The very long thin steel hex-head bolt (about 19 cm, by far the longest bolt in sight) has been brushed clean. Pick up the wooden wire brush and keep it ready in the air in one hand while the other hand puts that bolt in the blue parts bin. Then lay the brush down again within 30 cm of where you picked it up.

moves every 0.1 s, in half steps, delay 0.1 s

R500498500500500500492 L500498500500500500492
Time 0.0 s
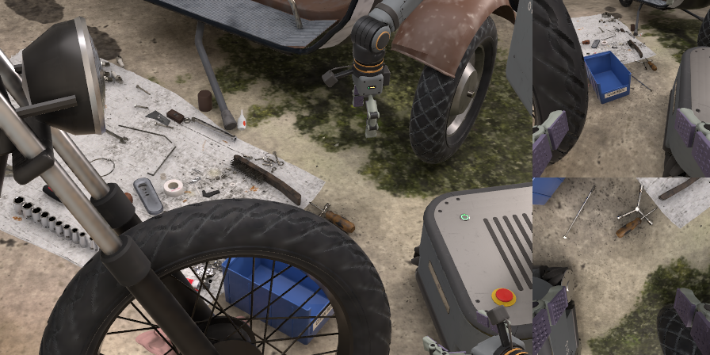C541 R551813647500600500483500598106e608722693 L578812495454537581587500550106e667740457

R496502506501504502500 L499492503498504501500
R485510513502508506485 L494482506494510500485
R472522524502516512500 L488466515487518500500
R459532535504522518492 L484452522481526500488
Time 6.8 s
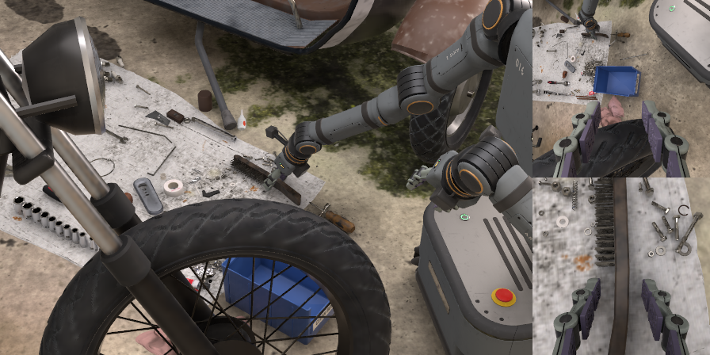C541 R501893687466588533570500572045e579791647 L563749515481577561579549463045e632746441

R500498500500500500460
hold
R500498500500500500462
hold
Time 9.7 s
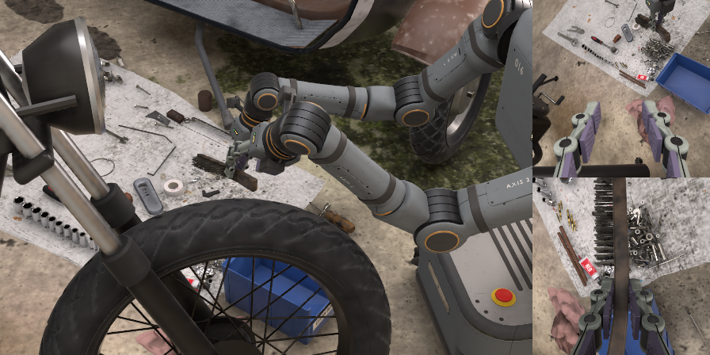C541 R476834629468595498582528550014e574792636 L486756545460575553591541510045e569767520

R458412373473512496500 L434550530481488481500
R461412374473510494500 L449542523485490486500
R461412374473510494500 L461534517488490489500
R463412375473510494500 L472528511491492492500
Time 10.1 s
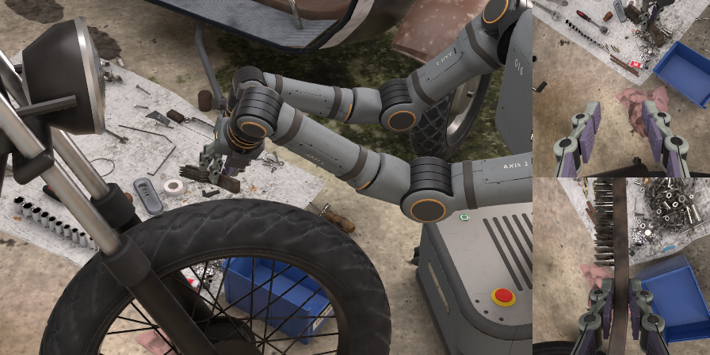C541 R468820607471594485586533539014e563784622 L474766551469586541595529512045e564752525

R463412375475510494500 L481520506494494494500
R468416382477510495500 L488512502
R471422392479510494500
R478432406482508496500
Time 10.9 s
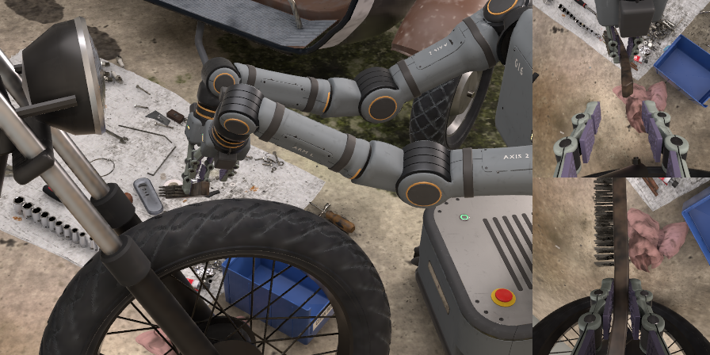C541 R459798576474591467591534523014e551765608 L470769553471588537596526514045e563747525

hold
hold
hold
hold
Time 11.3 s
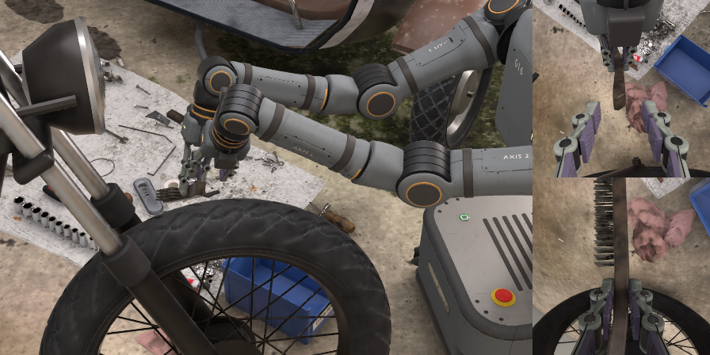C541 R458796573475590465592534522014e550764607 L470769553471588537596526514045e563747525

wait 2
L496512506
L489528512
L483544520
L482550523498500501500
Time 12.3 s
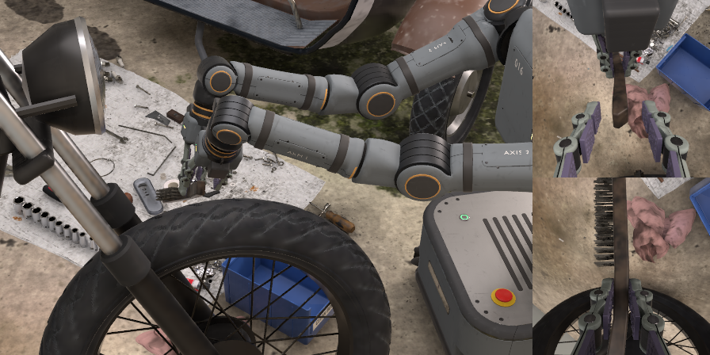C541 R458796573475590465592534522014e550764607 L466779557471589536596526514045e562744526

L496516508
hold
hold
L504498499500498500460
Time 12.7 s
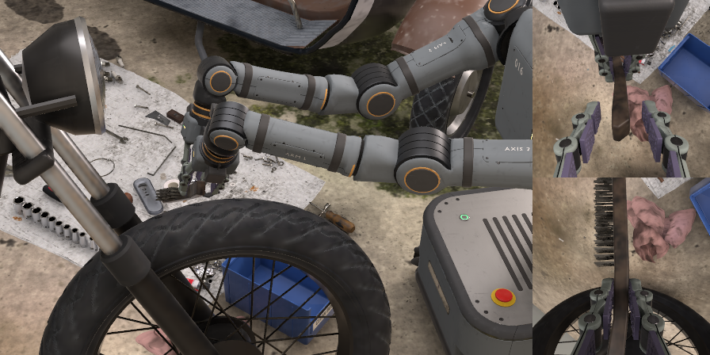C541 R458796573475590465592534522014e550764607 L465783558471589536596526514045e562741526

L504496499500498500460
L504496499500500500460
hold
L504498499500500500461
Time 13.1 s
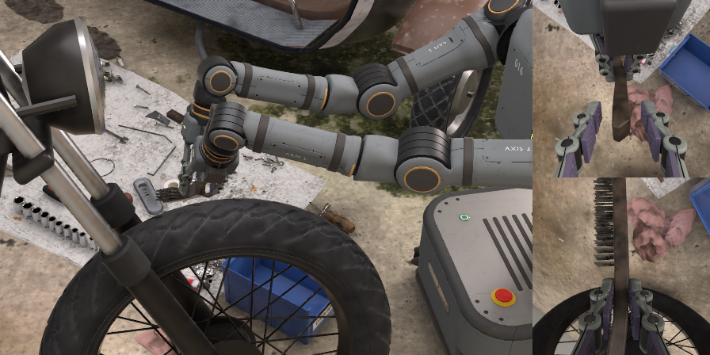C541 R458796573475590465592534522014e550764607 L465783558471589536596526514034e562740526

hold
hold
hold
hold
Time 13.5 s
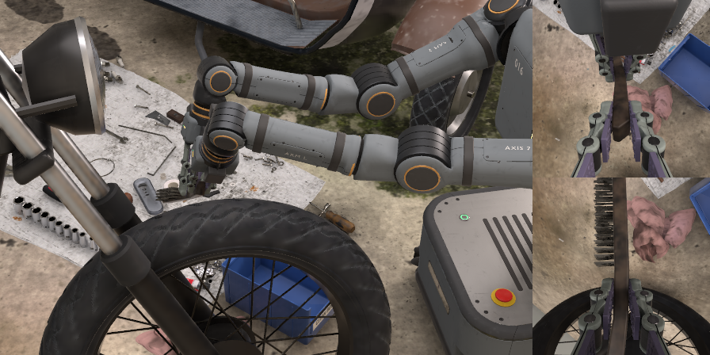C541 R458796573475590465592534522014e550764607 L465783558471589536596526514016e562740526

hold
hold
hold
L506496500
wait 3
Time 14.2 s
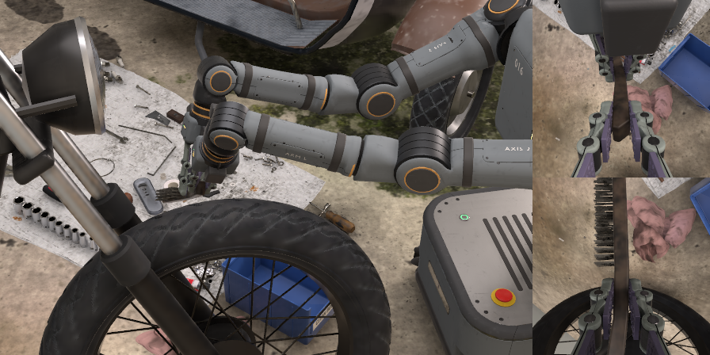C541 R458796573475590465592534522014e550764607 L465782558471589536596526515016e562741526

hold
R500498500500502500525
L504496499
hold
hold
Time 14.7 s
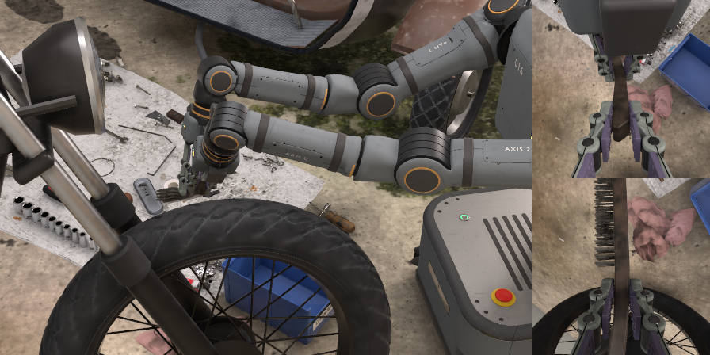C541 R458796573475590465592534521024e550764608 L465783558471589536596525514016e562741526

hold
hold
R503496501
R505484515
R507472534501498502500
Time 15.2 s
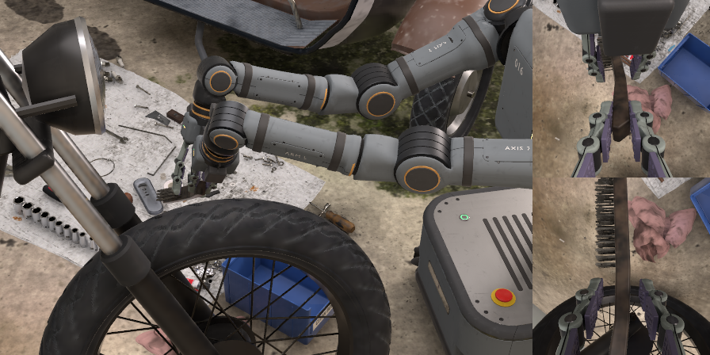C541 R458796573475590465592534521039e550764608 L465782558471589536596525514016e562740526

R516462560503496501500
R527464582507494502500
R549492591512488504500
R569528593517482507500
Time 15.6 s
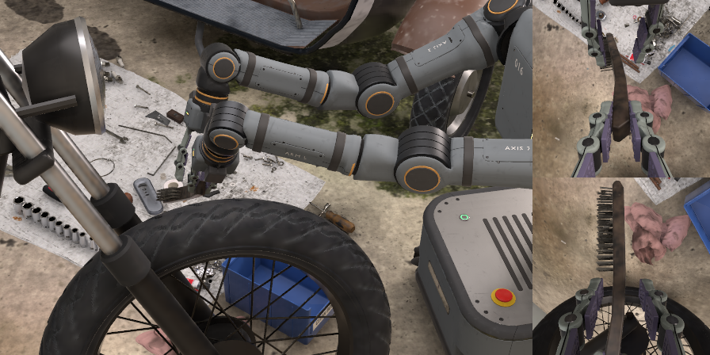C541 R460792580474590466591534522039e551766611 L465782558471589536596525514016e562740526

R583566584521476508500
R590588574523474507500
R592600562523474505500
R594606555523474505500
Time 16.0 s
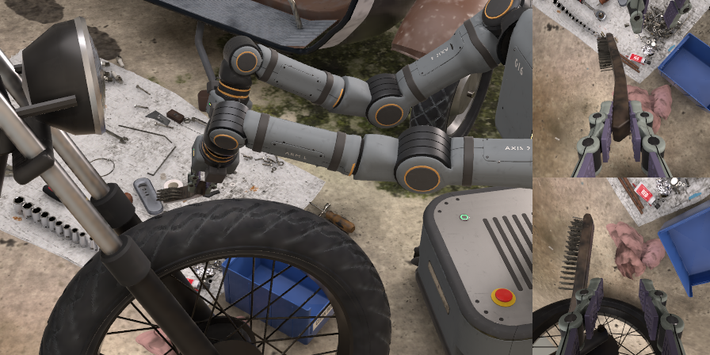C541 R473800595473592473586536537039e563784621 L465782558471589536596525514016e562740526

R594608549523474505500
R593610547525474505500
R593612545525476505500
R592612543525476505495
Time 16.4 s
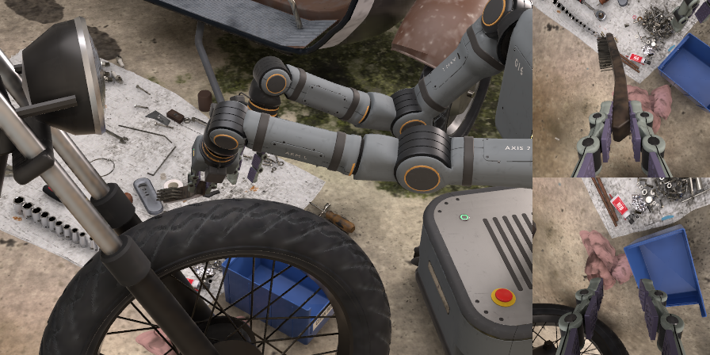C541 R485815602473594479579534551039e574793625 L465782558471589536596525514016e562740526

R593614541525476505500
R593612541524476503491
R593614539526476502500
R590614536525476500500
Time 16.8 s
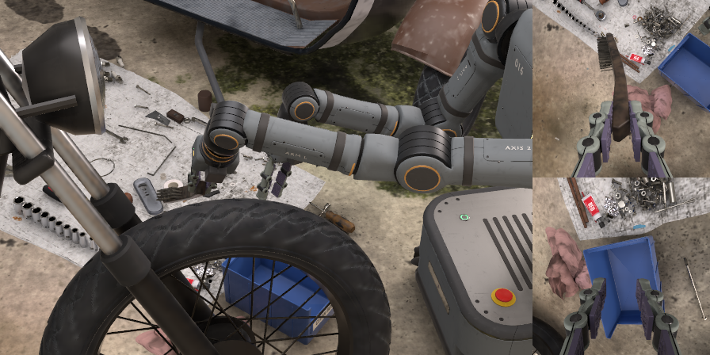C541 R501835609473596489570527566030e595803630 L465782558471589536596525514016e562740526

R588616532525474500500
R587616528525474498500
R583620521525474498500
R578620514525476498500
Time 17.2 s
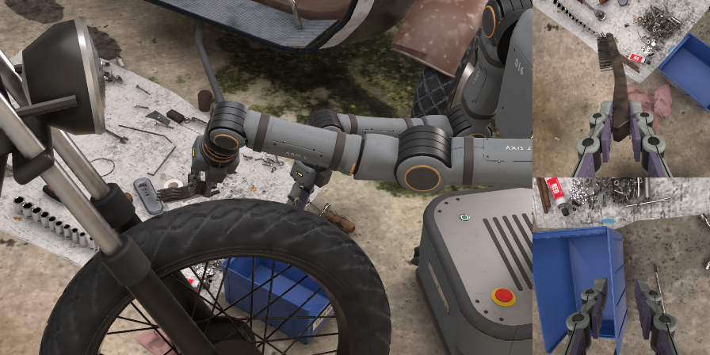C541 R515853614474597498560517578030e611806629 L465782558471589536596525514016e562740526

R570616507522478497500
R561608501520480498500
R549594496516482499500
R542582494514484498500
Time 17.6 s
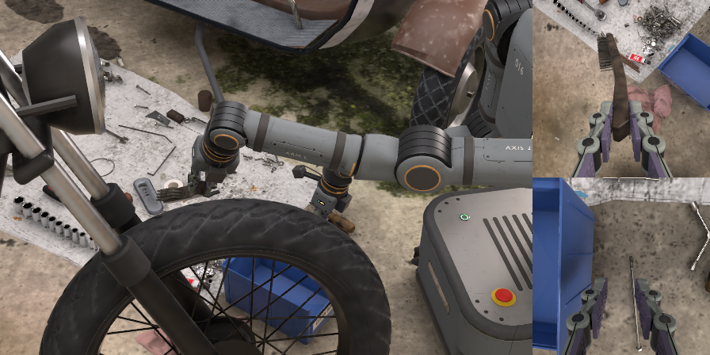C541 R524870615475597506552508585030e618806626 L465782558471589535596525514016e562740526

R532564494512488498500
R525550494510490499500
R516530497
R509514497
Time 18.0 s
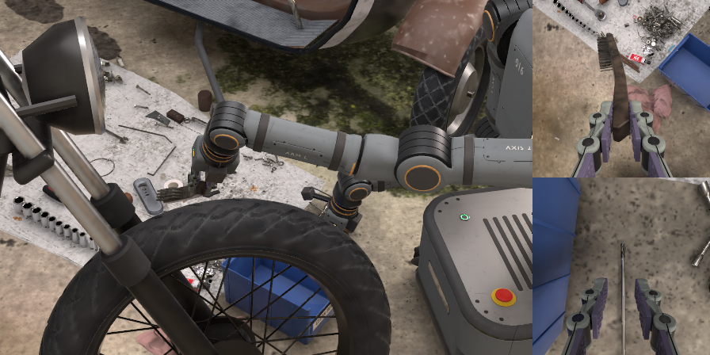C541 R530882614476596511544501590030e622806621 L465782558471589535596525514016e562740526

hold
hold
hold
R496514501
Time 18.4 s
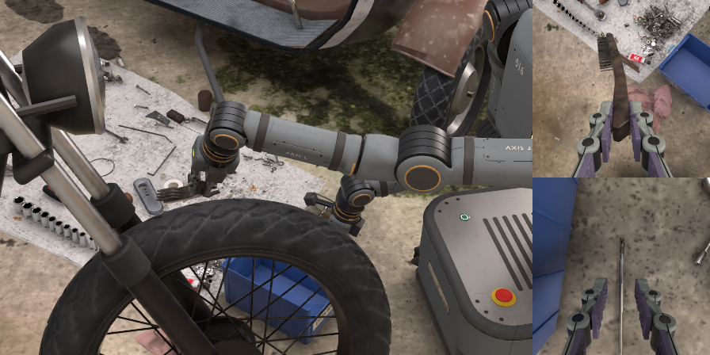C541 R531884614475596512544500590030e622806621 L465782558471589536596525514016e562740526

R491530505500498500500
R487544506
R487544506
R491538505
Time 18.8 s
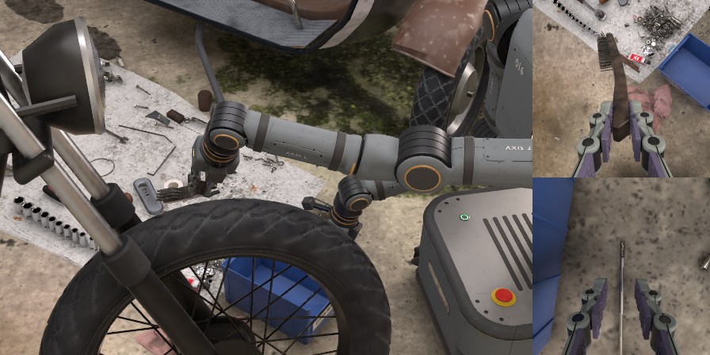C541 R530888615476596512543500590030e620806621 L465782558471589535596525514016e562740526

R492526503500500500470
R496516501
hold
hold
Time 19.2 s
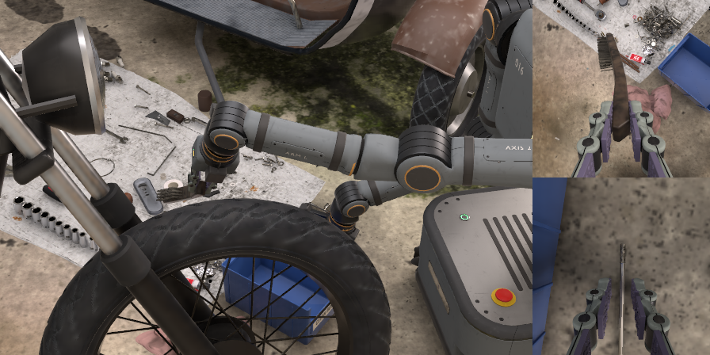C541 R529893615476596512543500590010e616806621 L465782558471589535596525514016e562740526

hold
hold
hold
hold
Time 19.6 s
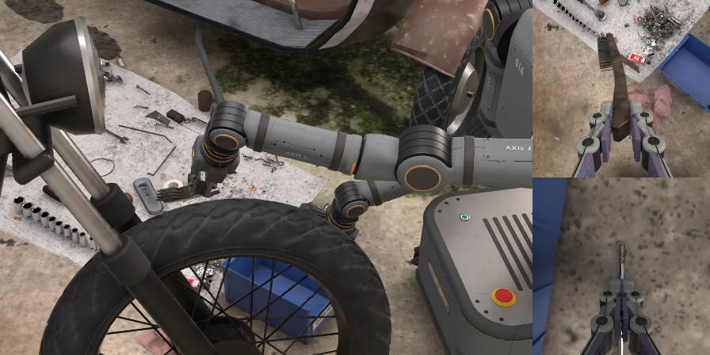C541 R528893615476596512543500590000e616806621 L465782558471589536596525514016e562740526

hold
hold
R503500501500500500520
hold
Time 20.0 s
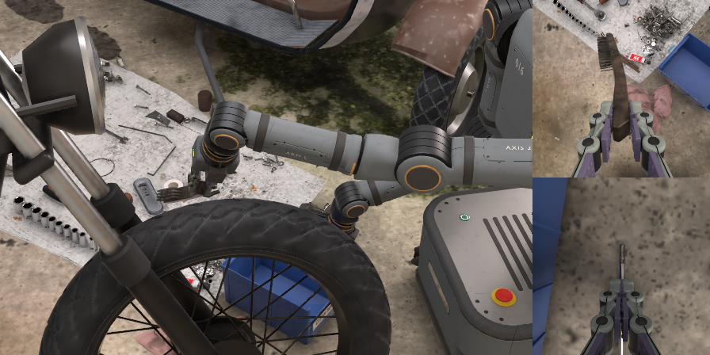C541 R528893615476596512543500590000e616806621 L465782558471589536596525514016e562740526

hold
hold
R500502500
hold
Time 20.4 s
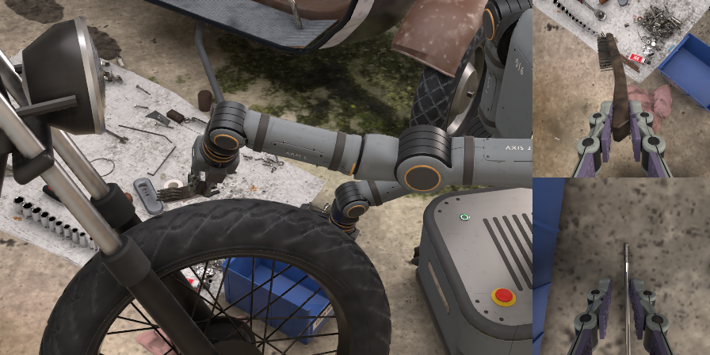C541 R529893615476596512543500590020e616807621 L465782558471589535596525514016e562740526

R498498501499500498500
R500502500496500493500
R499504503494500489500
R499504503494500487500
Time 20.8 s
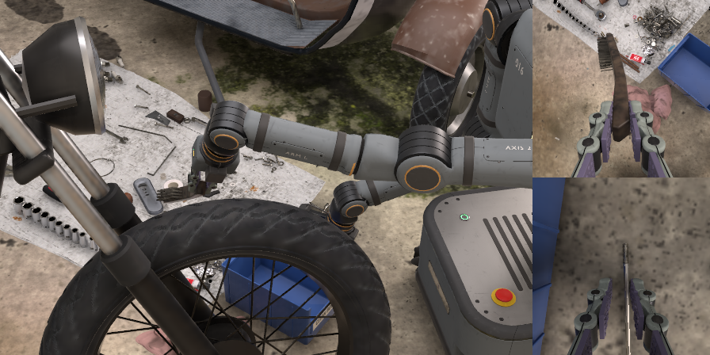C541 R529894615478597510543500590020e615806622 L465782558471589535596525514016e562740526

R499502503
hold
hold
R500498500499500498500
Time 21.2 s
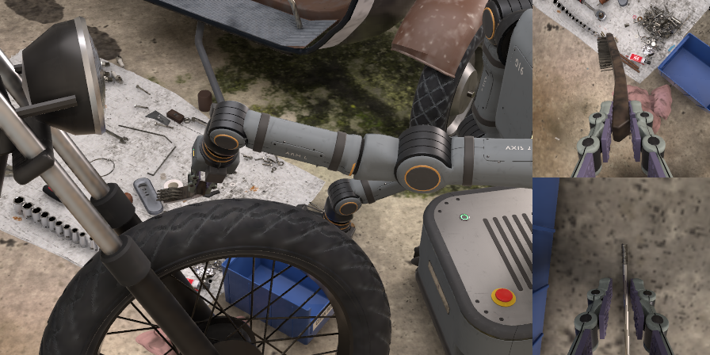C541 R528894615482598508543500590020e612806622 L465782558471589535596525514016e562740526

R500498500499500498480
hold
hold
hold
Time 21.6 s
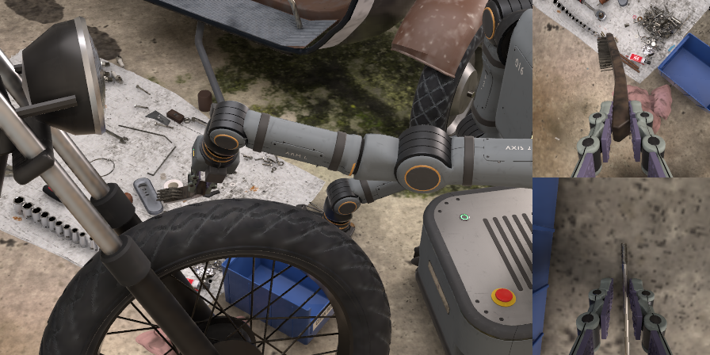C541 R528894615483598508543500590008e612806623 L465782558471589535596525514016e562740526

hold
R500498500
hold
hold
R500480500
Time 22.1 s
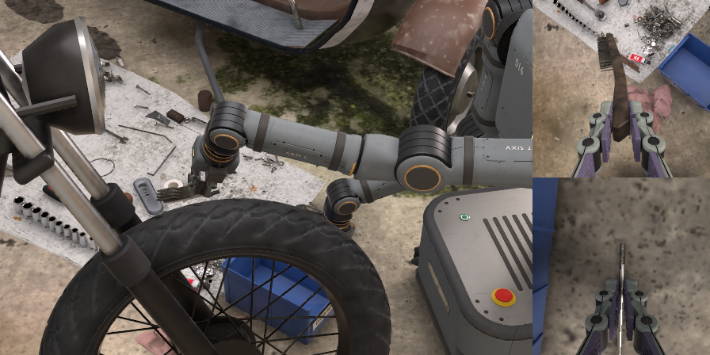C541 R528894615483598508543500590005e612806623 L465782558471589535596525514016e562740526

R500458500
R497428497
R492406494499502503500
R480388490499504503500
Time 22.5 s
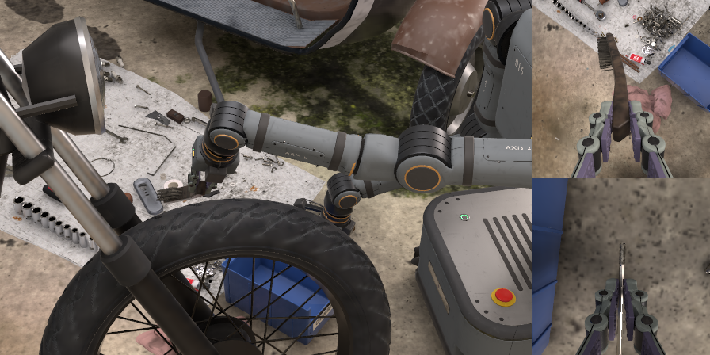C541 R528886615483598508543500590007e615806623 L465782558471589536596525514016e562740526

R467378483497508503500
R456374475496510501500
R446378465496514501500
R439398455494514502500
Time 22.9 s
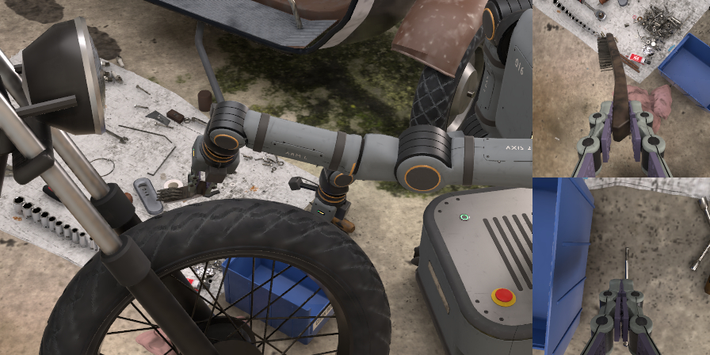C541 R522867612481598507547503588000e613806622 L465782558471589535596525514016e562740526

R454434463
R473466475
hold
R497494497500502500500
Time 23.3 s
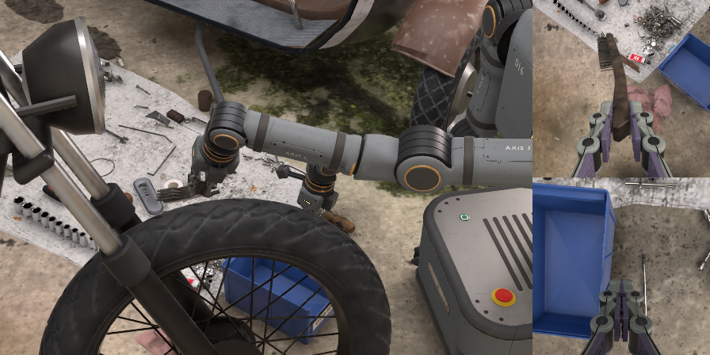C541 R516860607481598506551505586000e607806618 L465782558471589535596525514016e562740526

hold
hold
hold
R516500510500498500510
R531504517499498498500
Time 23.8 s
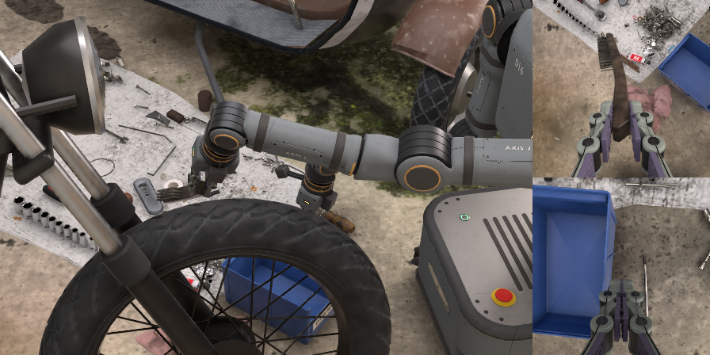C541 R516859607481598506552505586000e607806618 L465782558471589536596525514016e562740526

R553516527501496496500
R566532527500494494513
R573556518501492489500
R570576508500492487505
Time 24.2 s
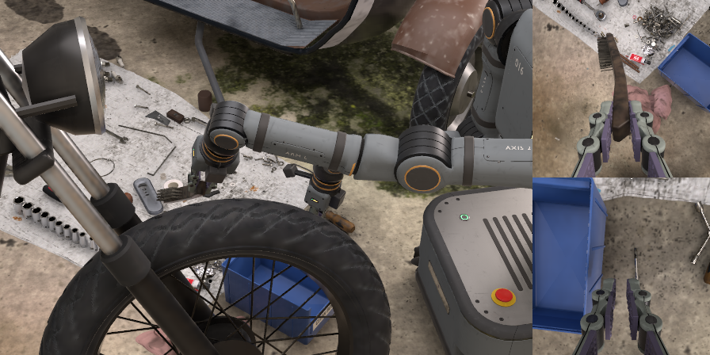C541 R522861610483598506550504586015e612806621 L465782558471589536596525514016e562740526

R562584496498492488500
R551584489498494488505
R542574486497494491500
R534564487497496492505
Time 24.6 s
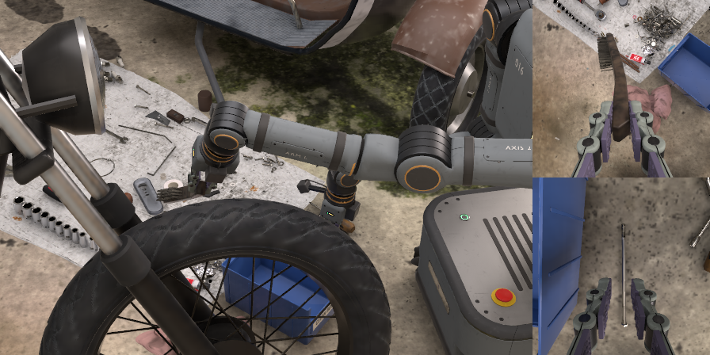C541 R533875610490599504546501589025e618806621 L465782558471589535596525514016e562740526

R528552489498496494500
R522538491
R515524493499498498500
R508512497499498498500
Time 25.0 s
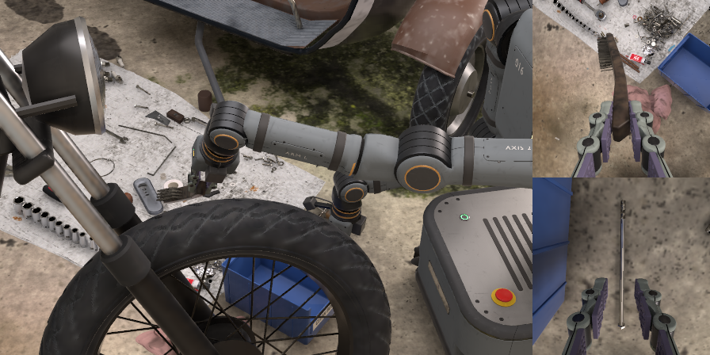C541 R537883609493600503545500590030e619806620 L465782558471589535596525514016e562740526

R502502499
hold
hold
R494514502
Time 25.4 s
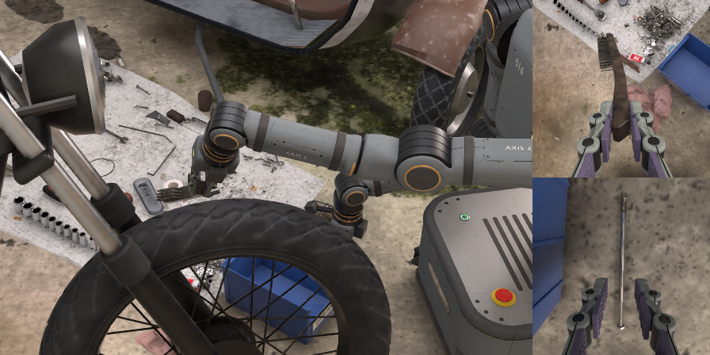C541 R538885608494600503544500590030e619806620 L465782558471589536596525514016e562740526

R491530505
R487544506
R487546506
R489538506
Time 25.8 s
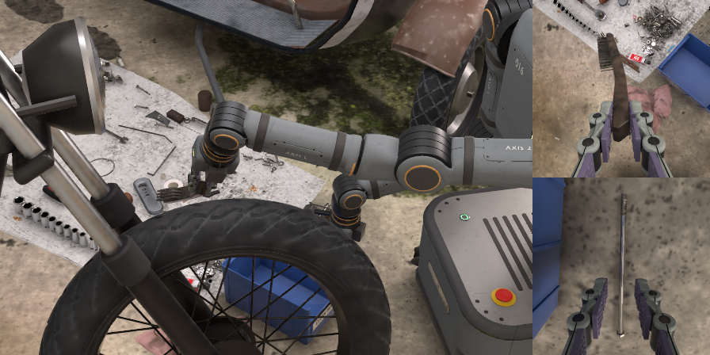C541 R537889609494600503544500590030e616806620 L465782558471589535596525514016e562740526

R491530505
R494518502
hold
hold
